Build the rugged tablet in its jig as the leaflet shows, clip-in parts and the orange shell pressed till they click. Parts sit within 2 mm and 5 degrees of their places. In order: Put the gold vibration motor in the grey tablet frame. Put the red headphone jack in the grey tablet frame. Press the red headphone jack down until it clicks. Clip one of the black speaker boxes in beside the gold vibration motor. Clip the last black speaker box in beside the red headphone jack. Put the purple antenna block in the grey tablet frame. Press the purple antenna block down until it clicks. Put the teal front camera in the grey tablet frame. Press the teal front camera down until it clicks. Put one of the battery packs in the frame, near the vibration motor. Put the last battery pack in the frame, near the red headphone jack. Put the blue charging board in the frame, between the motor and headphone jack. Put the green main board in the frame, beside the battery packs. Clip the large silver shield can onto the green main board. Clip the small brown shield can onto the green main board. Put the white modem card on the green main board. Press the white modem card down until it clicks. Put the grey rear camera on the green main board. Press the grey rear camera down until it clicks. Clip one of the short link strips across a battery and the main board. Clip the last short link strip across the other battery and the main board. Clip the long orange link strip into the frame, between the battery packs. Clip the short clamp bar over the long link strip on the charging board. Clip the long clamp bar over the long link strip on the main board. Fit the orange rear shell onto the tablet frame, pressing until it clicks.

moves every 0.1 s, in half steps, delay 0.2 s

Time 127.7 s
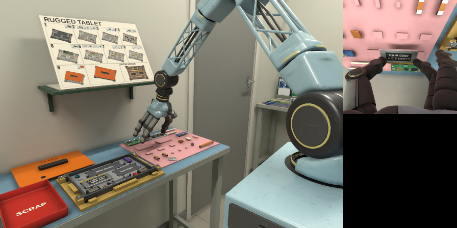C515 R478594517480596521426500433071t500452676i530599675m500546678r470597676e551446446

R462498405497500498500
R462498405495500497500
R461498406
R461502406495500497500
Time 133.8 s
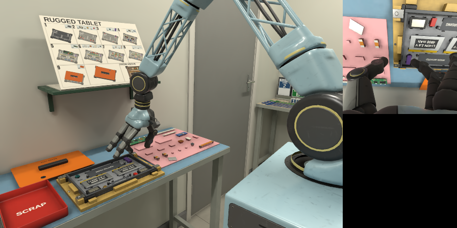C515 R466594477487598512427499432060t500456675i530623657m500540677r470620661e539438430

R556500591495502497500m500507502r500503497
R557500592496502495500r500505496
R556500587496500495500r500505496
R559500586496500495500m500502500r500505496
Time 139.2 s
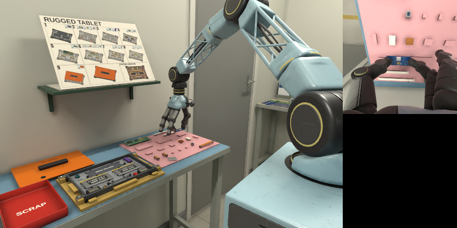C515 R507595544500600501426501432044t500465676i530598675m500532678r470598675e562464466

R469498395497500500500
R460500401
R447500409
R439500413
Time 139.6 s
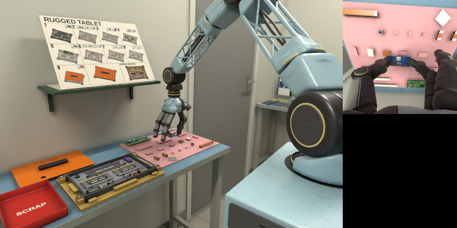C515 R500595523500600501426500433044t500465676i530596676m500532678r470594676e559453456

R439500410
R442498409
R443500408
R447498406
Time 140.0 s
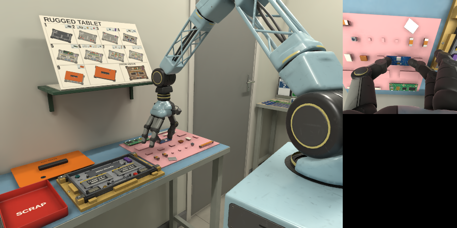C515 R487595501500600501426500432044t500465676i530596676m500532678r470594676e550446446

R451500404
R452498405
R452500405
R453500403
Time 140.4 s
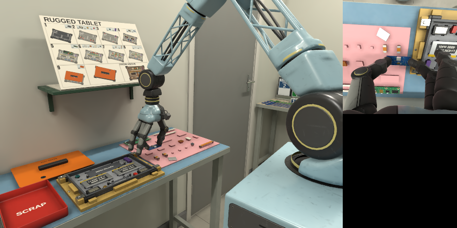C515 R477595484500600500426500433044t500465676i530596676m500532678r470594676e545443440

R455500402497500500500
R455498402
R453500403
R455502404
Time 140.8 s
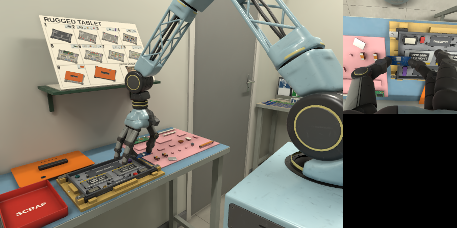C515 R467595463500600500426500433044t500465676i530596676m500532678r470594676e538440431

R457504405
R461508416
R467512430
R475518448
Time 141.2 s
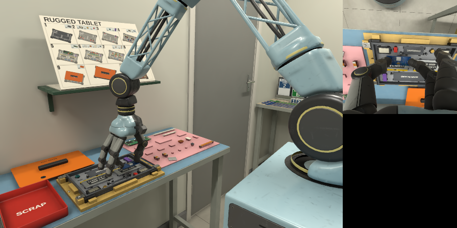C515 R457596441500600500426500433044t500465676i530596676m500532678r470594676e529438421

R484520467
R494514484
hold
hold
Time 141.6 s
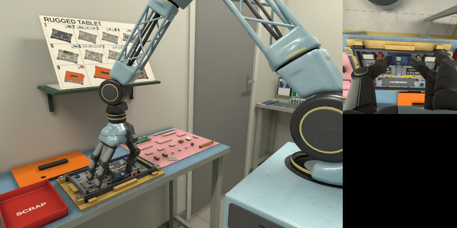C515 R453599434500600499426499433044t500465676i530596676m500532678r470594676e524439418

hold
Ri500505497r500504498
Ri500506497r500506497
hold
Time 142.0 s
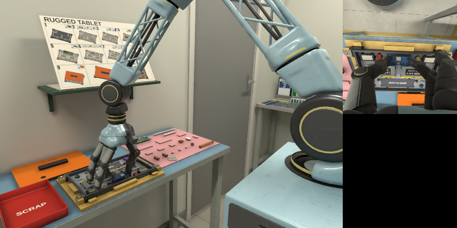C515 R453600433500600499426499432044t500465676i530596676m500532678r470594676e524440418

Ri500506497r500506497
Ri500506497r500506497
Ri500505497r500506497
Ri500505497r500506497
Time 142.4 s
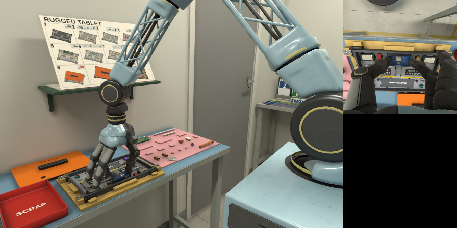C515 R453600433500600499426499432044t500465676i530604672m500532678r470601673e524440418

Ri500505496r500505497
hold
hold
R497506500
